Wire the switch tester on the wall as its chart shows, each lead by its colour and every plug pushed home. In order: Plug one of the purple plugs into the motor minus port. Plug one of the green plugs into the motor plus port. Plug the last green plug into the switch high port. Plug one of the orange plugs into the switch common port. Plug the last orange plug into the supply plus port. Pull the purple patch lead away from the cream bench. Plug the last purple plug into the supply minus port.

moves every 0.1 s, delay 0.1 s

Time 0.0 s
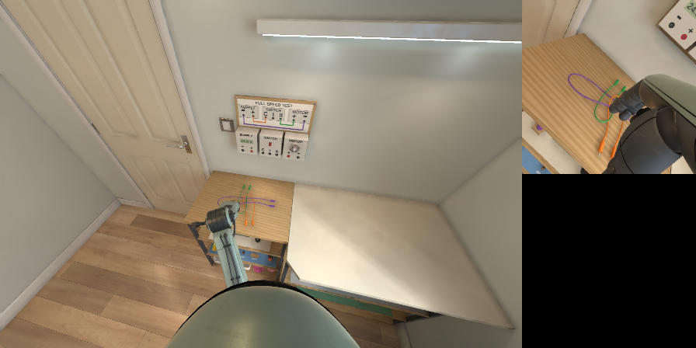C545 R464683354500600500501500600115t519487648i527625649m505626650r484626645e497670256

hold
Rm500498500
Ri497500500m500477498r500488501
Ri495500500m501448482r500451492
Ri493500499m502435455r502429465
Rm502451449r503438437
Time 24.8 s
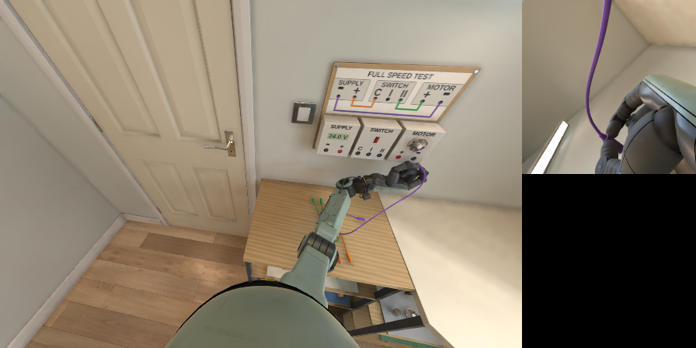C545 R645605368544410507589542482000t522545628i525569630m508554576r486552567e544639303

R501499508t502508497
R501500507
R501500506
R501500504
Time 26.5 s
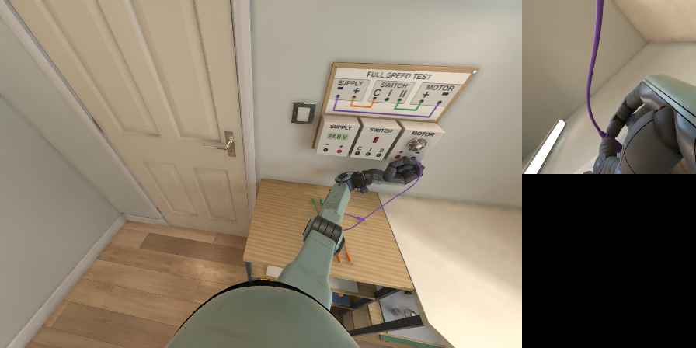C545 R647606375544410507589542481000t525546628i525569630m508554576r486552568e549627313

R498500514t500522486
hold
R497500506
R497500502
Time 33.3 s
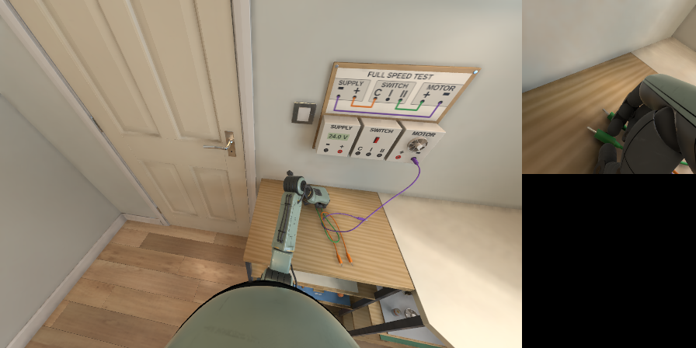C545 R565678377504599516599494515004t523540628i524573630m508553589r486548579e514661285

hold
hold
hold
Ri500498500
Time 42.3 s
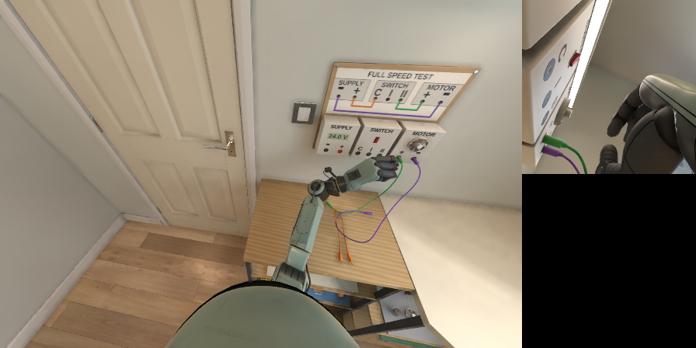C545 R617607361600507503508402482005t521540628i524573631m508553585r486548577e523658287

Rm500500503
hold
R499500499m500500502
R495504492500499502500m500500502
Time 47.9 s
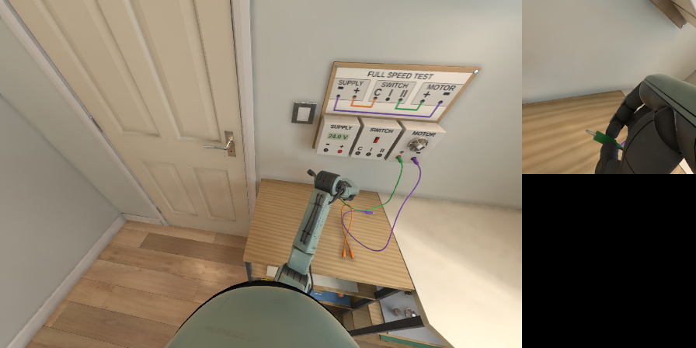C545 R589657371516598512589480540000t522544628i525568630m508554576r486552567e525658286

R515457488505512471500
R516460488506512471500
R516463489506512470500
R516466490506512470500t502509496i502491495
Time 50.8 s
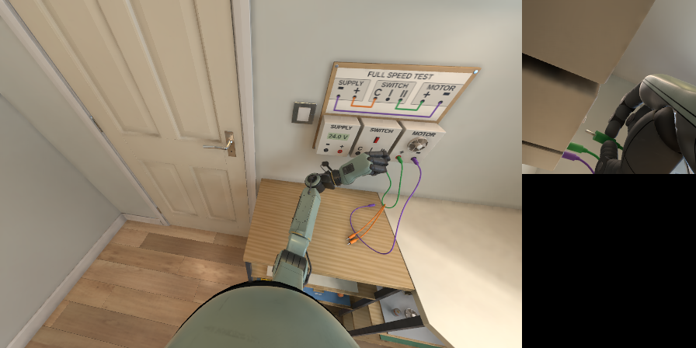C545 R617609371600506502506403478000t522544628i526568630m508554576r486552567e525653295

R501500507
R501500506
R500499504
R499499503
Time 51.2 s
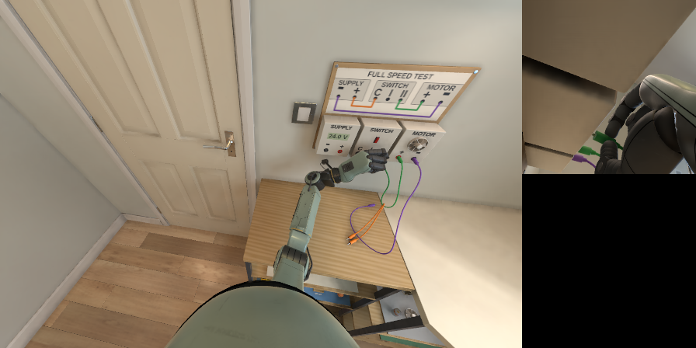C545 R618609374600506502506403478000t522544628i526568630m508554576r486552567e526651298

Rt503509496
hold
hold
R498498502t504515493i502485491m500500501r500499501
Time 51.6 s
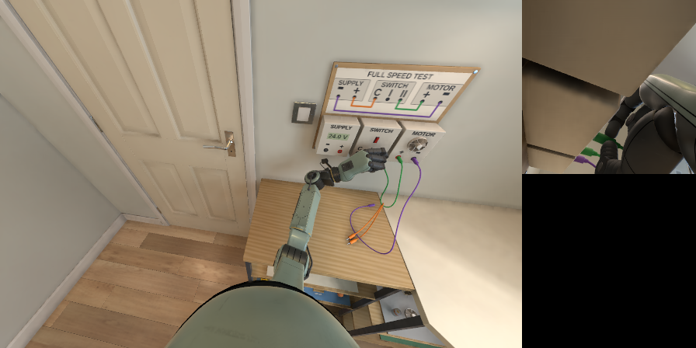C545 R618609375600506502507403478000t522544628i526568631m508554576r486552567e526650299

R497497503t505523487i504478485
R498498506t505524486
R499499509i505477484m500500499
R500499511t506524486
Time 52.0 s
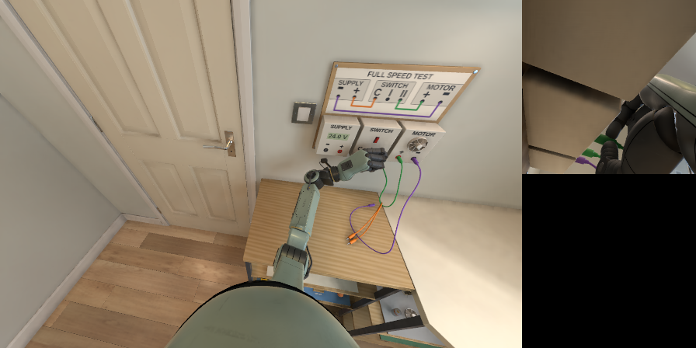C545 R617609376600506502507403478000t521544628i524567631m508554577r486551568e526650299

R500500512500499500500t507524486r500501499
R501500513
R501500514
R500501512t506523486
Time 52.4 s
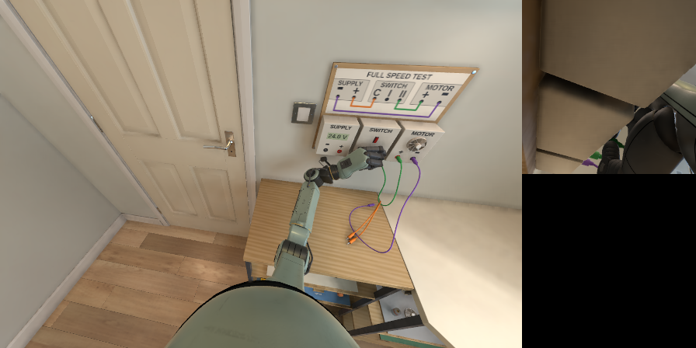C545 R618608379600506502507403478000t520545628i525568631m508554576r486552567e527648303

hold
R500501507
R499501503
hold
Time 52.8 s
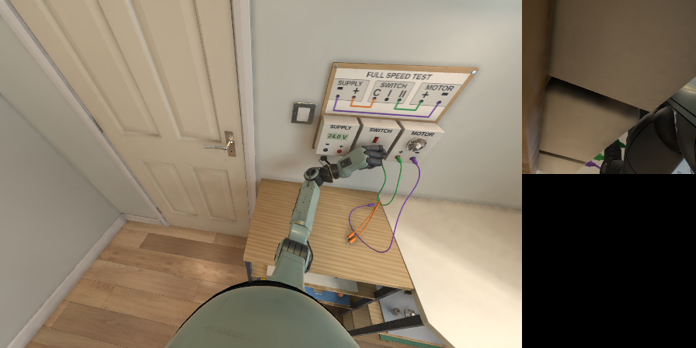C545 R618608380600506502507403477000t518545628i525568631m508554576r486552567e527648303

R499501503
hold
hold
R499501501t504512494i502487493
R499500499t499500500i500499500
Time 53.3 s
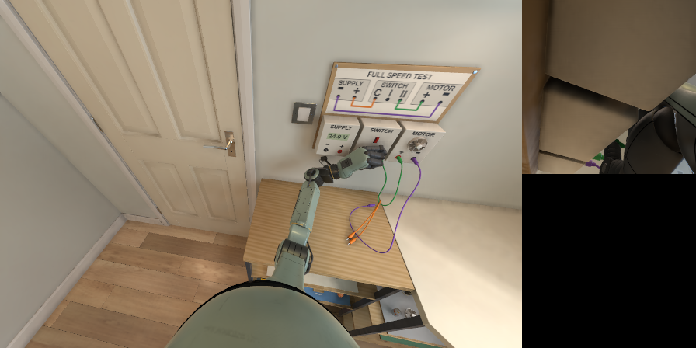C545 R618608379600506502507403477000t518545628i525568631m508554576r486552567e527648302

R497500498t499499500i500501500
R494500497t500499500
R488500494i500501499
R480499491t500498500
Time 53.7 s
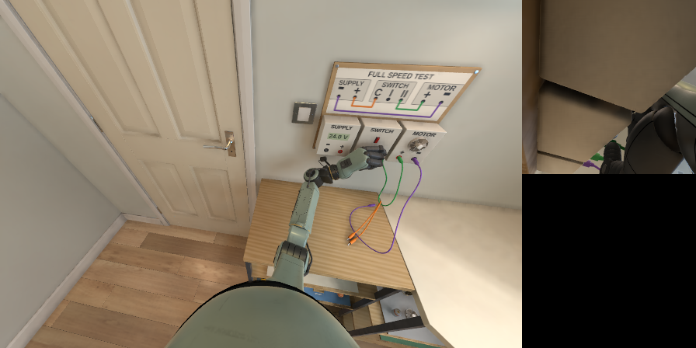C545 R617608378600506502507403478000t518544628i524569632m508554576r486552567e526649301

R471499484t501495500i499505500m500499503r500499503
R466498476t503498500i500501500m500498508r500499506
R471499466t503497500i499503499m500498509r500499506
R479499462t503499500i500501499m500499509r500499506
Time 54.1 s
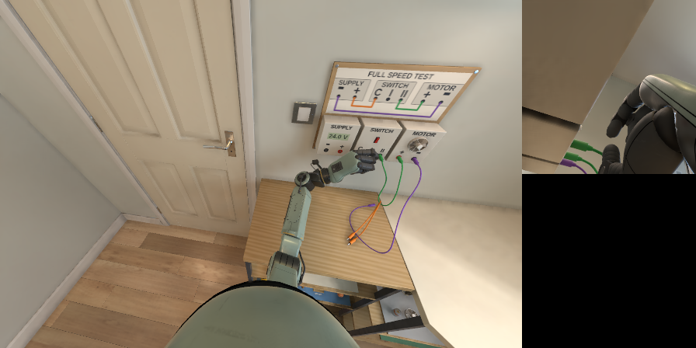C545 R605608371600507503507403478003t519541628i524572631m508553579r486551570e519656293

R490500475m500500503r500499506
Rm500500503r500498505
Rm500501503r500498504
hold
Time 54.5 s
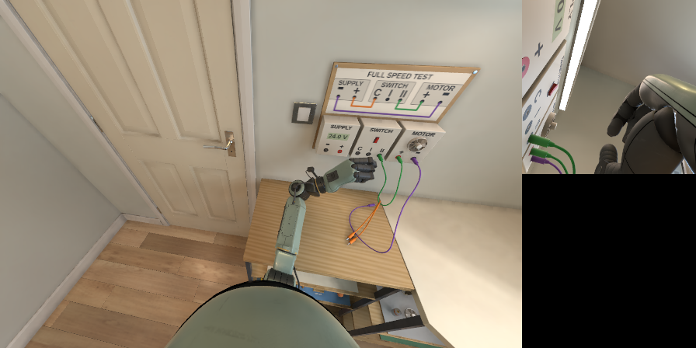C545 R599608361600507503507403478004t522540628i524573630m508552586r486550577e515661284

R500500499
hold
Re500496499
Re499493499
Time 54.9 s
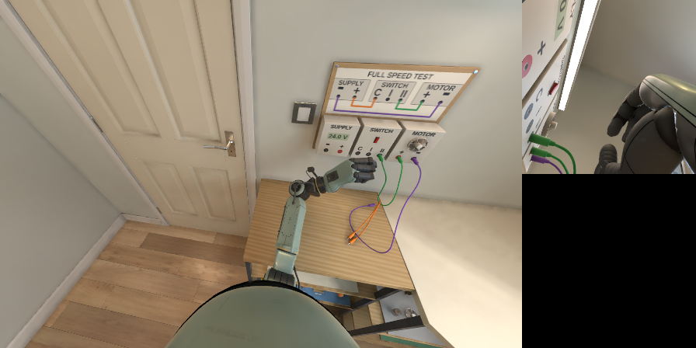C545 R599608361600506502507403478004t522540628i524573630m508553589r486548579e516661284

Re499491498
R500501500e499490497
Re499488497
Re499486497
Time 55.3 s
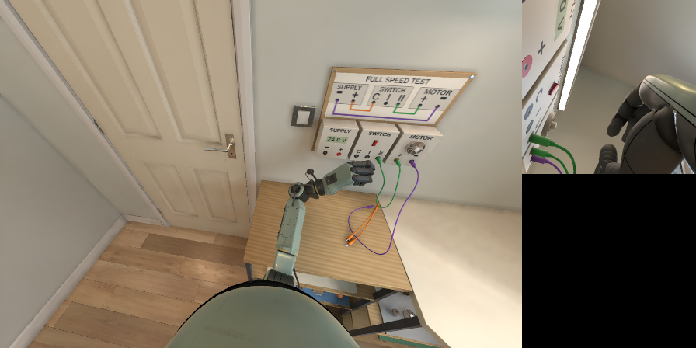C545 R599612361600506502507403478004t522540628i524573630m508553589r486548579e515661283

Re499484497
Re499482497
Re499481497
Re499481497
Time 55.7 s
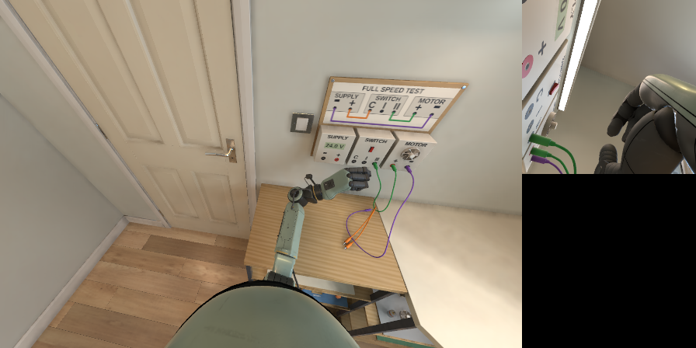C545 R599620361600506502507403478004t522540628i524573630m508553589r486548579e515662281

Re499481498
Re499481498
Re499481499
Re500481499
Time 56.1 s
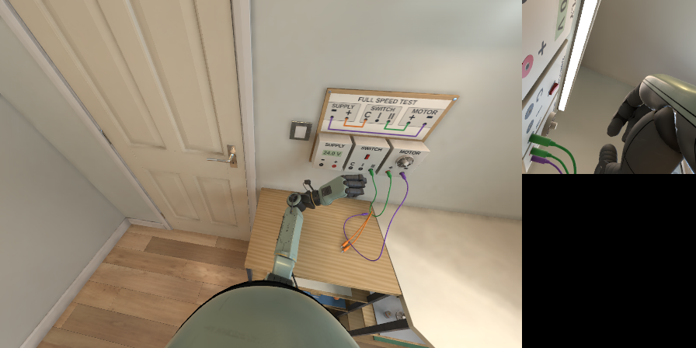C545 R599629361600506502506403478004t522540628i524573630m508553589r486548579e514663280

Re500480500
Re500479500
Re500480501
Re500483501
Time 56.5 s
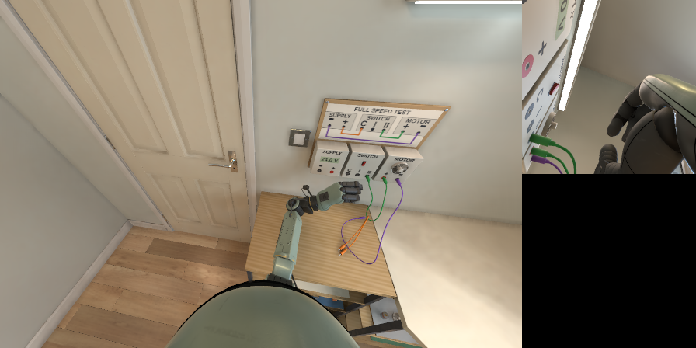C545 R599638361600506502506403478004t522540628i524573630m508553589r486548579e514663280

R500499500e500486501
Re500489501
hold
Re500494501
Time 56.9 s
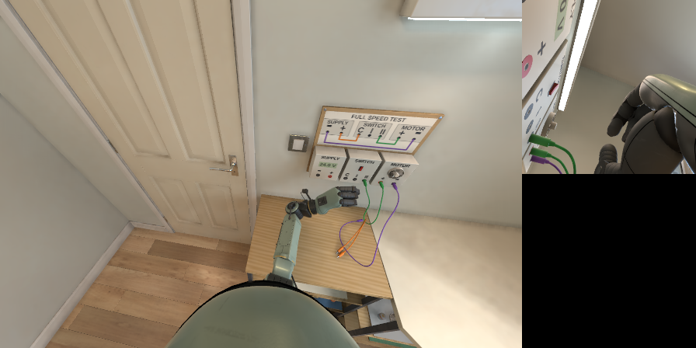C545 R599644361600506502506403478004t522540628i524573630m508553589r486548579e514663280

hold
hold
hold
hold
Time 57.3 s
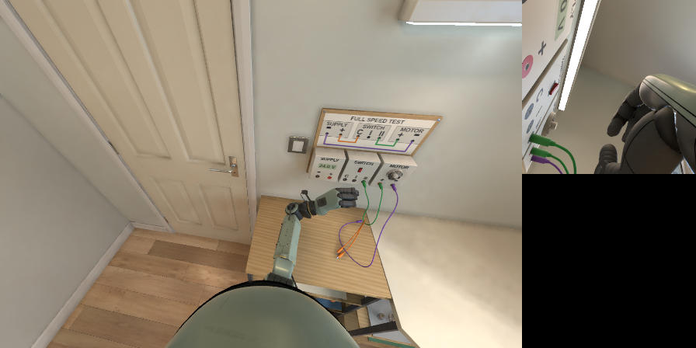C545 R599645361600506502507403478004t522540628i524573630m508553589r486548579e514662281

R499503490500501502500
R498506480499503505500
R498508479497506513500
R499510483495509522500
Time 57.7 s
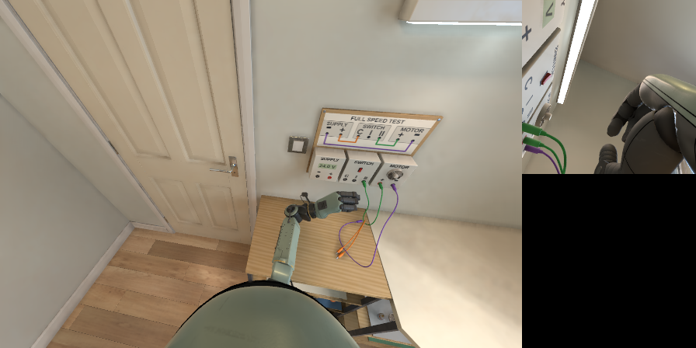C545 R599648355599513499512403479004t522540628i524573630m508553589r486548579e513664277

R500512486493509529500
R501514486491507532500
R501515487489503532500
R502515487488499532500
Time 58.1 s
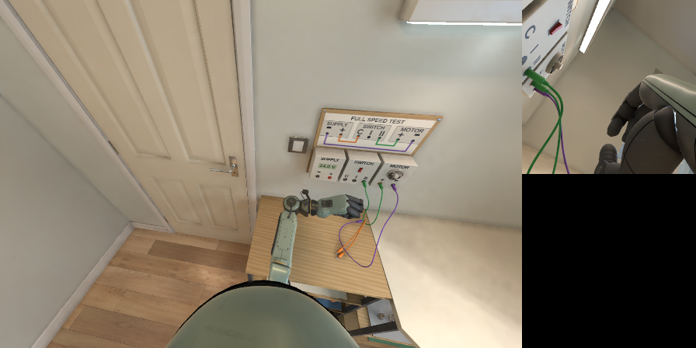C545 R599655348584552484551415486004t522540628i524573630m508553589r486548579e511665275

R502516488488495531500
R502516489487491530500
R503517490485487529500
R503517490485483527500
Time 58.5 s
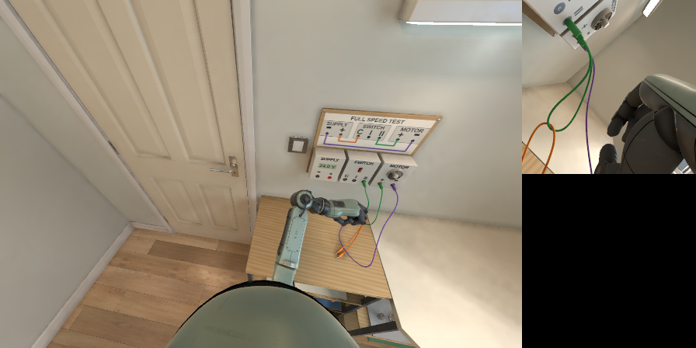C545 R598664342554581477584446508004t522540628i524573630m508553589r486548579e513665274

R503517491486481524500
R503517492486479522500
R503518492486476521500
R503518492488474520500
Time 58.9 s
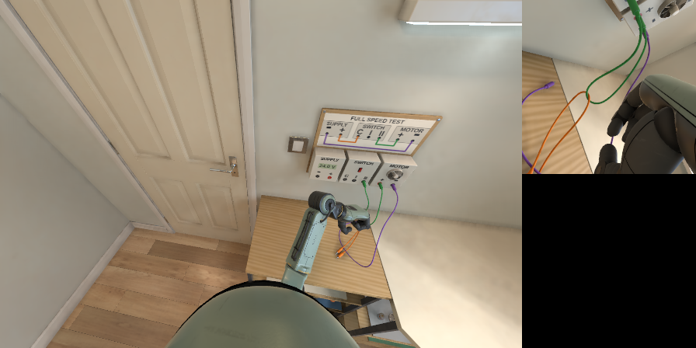C545 R599672338530590470589484543004t522540628i524573630m508553589r486548579e519665273

R502517493489473518500
R502517493491472516500
R502518493493471515500
R502518494494470514500
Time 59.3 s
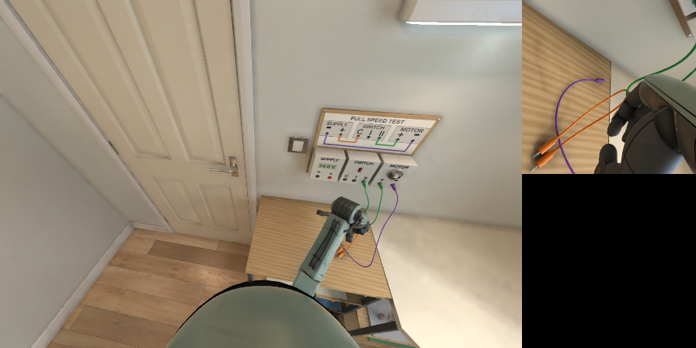C545 R599680335520592465563515576004t522540628i524573630m508553589r486548579e525664271

R502517494496469514500
R502517494499468513500
R502517494502468512500
R501518493504469512500
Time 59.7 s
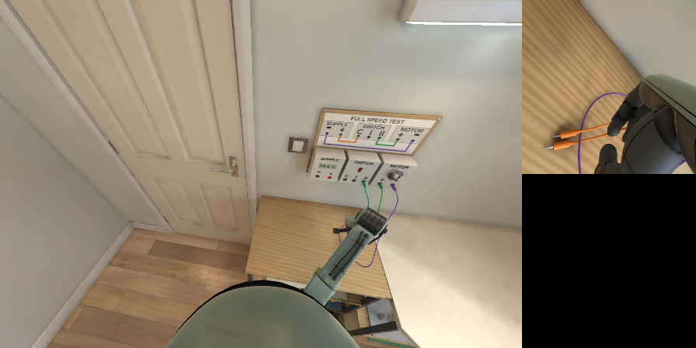C545 R600688332518594470517527595004t522540628i524573630m508553589r486548579e531663269

R501518493507469512500
R502518494509470512500
R502516495511474512500
R501516495512478511500
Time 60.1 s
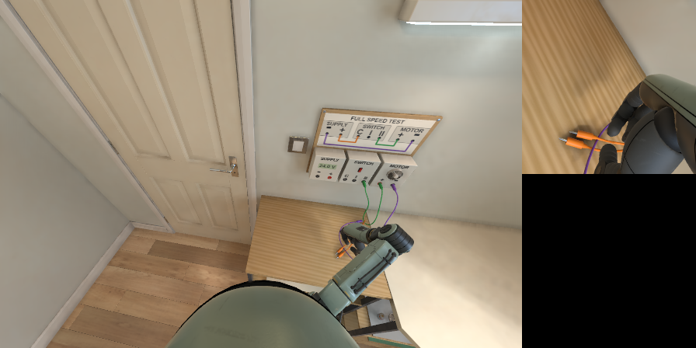C545 R600696330511599487468515593004t522540628i524573630m508553589r486548579e539661267

R501516496510484508500
R501516497507491505500
R500509499503496502500
R500503500
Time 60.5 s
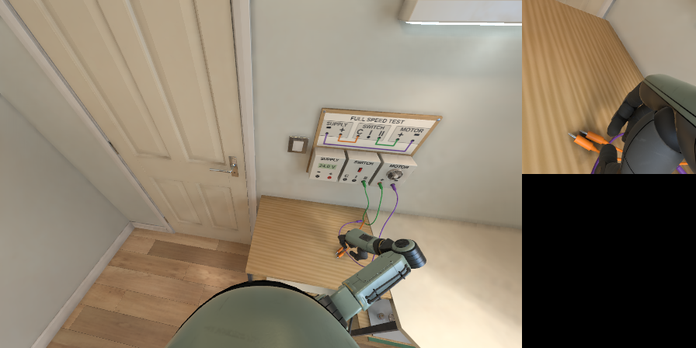C545 R600703330501600502448499585004t522540628i524573630m508553589r486548579e545659265

hold
hold
R497503500503500502500
R494506499507500504500
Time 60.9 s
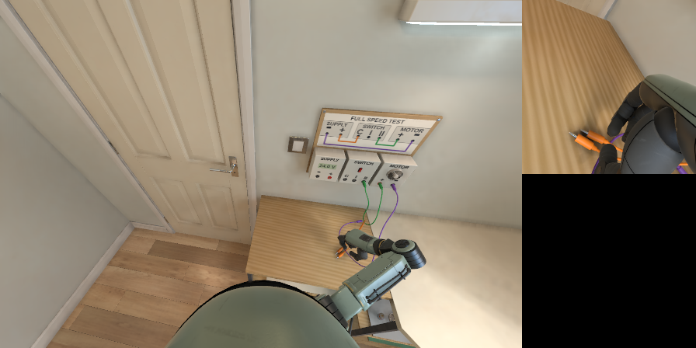C545 R600703330501600502448498585004t522540628i524573630m508553589r486548579e545658265

R494507499509500505500
R496507499510499506500
R497510499509499506500
R498512500507499505500
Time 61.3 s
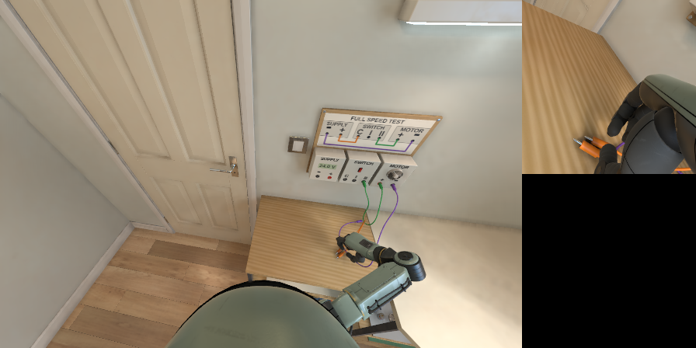C545 R598706330492598516448482583004t522540628i524573630m508553589r486548579e545659262

R499514500
R500514500
R500510500
R500505499
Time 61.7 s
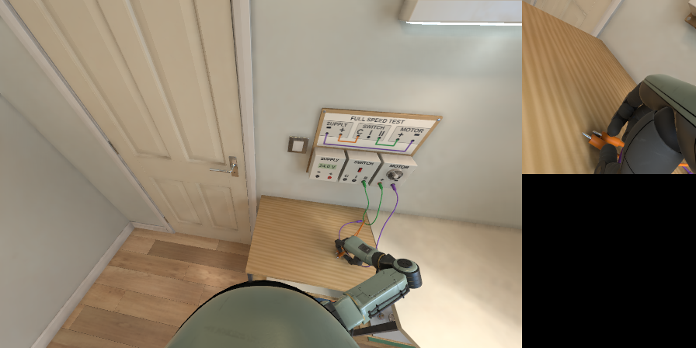C545 R597712330489597520448477582004t522540628i524573630m508553589r486548579e546659261

R501503497498500498500
R503502495496501497500
R504502494494500496500
R503502494493500496500
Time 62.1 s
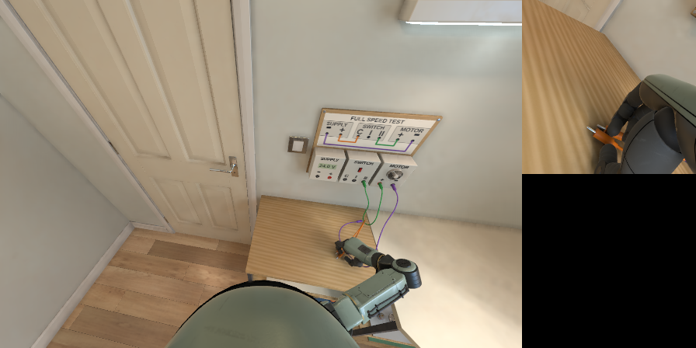C545 R598714328492598516448482583004t522540628i524573630m508553589r486548579e545659261

R503502494493500496500
R504502494493500496500
R504502494494500496500
R503503494495500496500
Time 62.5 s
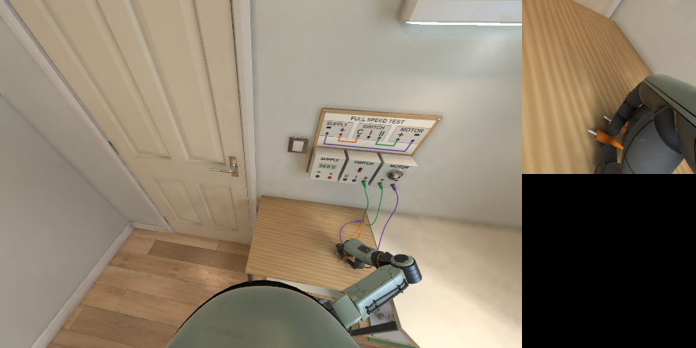C545 R600715325498600506447494584004t522540628i524573630m508553589r486548579e544660262

R502503496496500498500
hold
Ri500500501
Rt501501501i500499501
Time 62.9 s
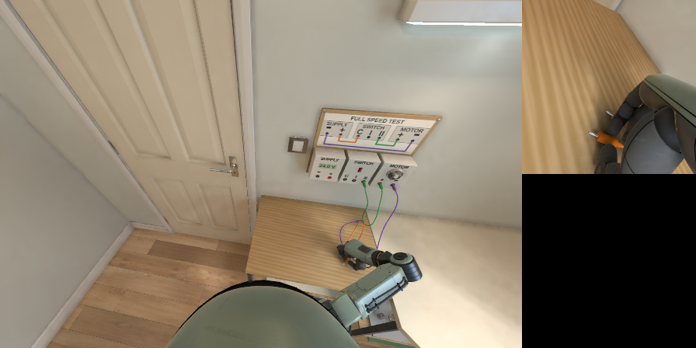C545 R601715324500600502447498585004t522540628i524573630m508553589r486548579e544660262

Rt500505500i500496500
Ri500495500
Rt500504500i501495500
Rt500499500i500499500
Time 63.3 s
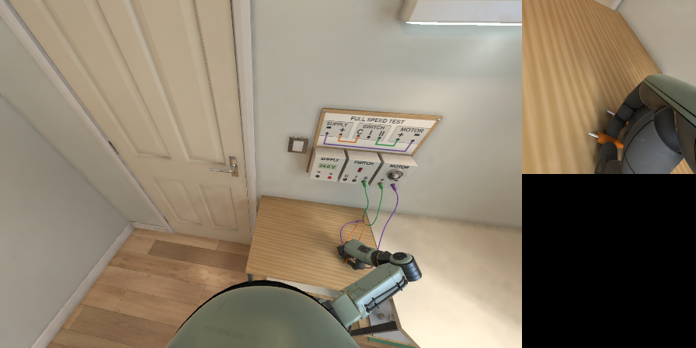C545 R601715324500600502447499585000t522543629i524570631m508553589r486548579e544660262

Rt501502498i501497497m500500499r500500499
Rt501506496i501494495m500500496r500500496
Rt501509495i501492495
Rt501508496m500500496r500500496
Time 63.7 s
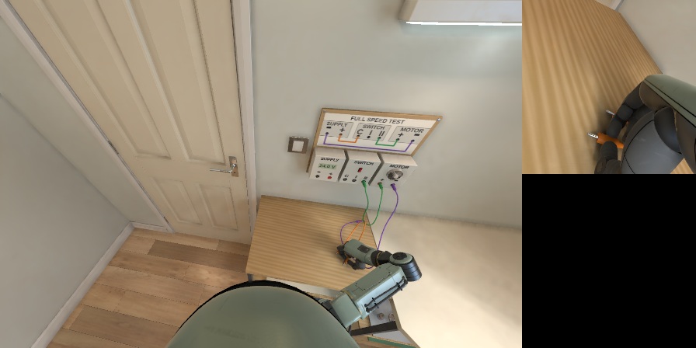C545 R601715324501600502447499585000t522543628i525568629m508553587r486548577e544660262

Rt501508497m500500496r500500497
Rm500500496r500500497
Rm500500496r500501497
Ri502492497m500500496r500501497
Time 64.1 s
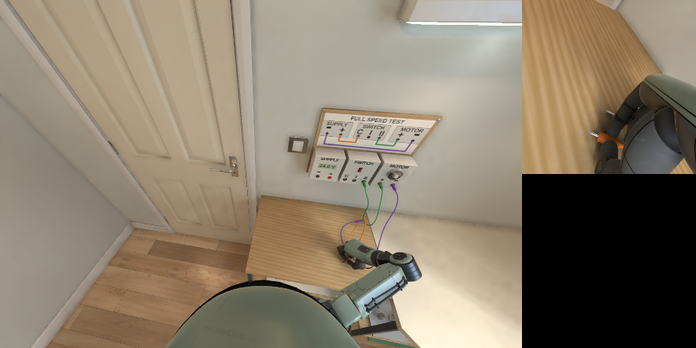C545 R601715324501600502447499585000t523544628i525569630m508553582r486548573e544660262

R500499500
R499495500m500500497r500501497
R499489500i501492496m500501497r500501497
R499479502
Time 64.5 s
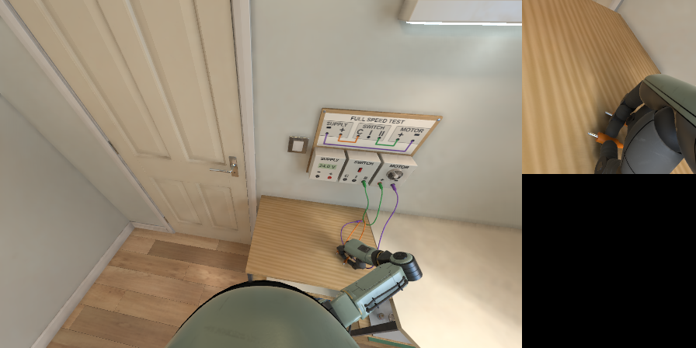C545 R601714324501600502447499585000t523544628i526568630m508553578r486550570e544660262

R499472504499502499500m500501498r500502498
R499471506494508494500t501509496i501491496
R497473507490515489500
R496472508489520486500
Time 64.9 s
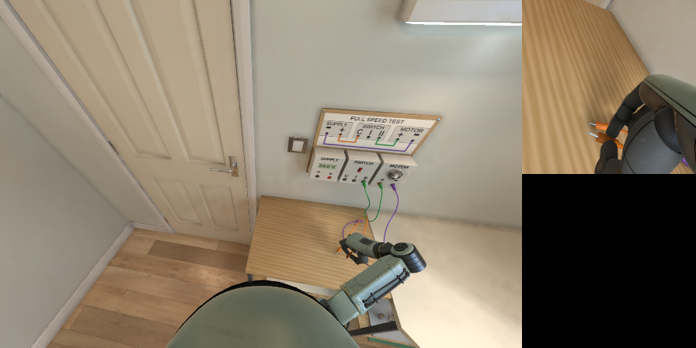C545 R601702326507600496454507589000t523544628i525568630m508554576r486552567e542660263

R497472510489525486500
R497473511491529487500
R497475511493531488500
R497476511496531488500
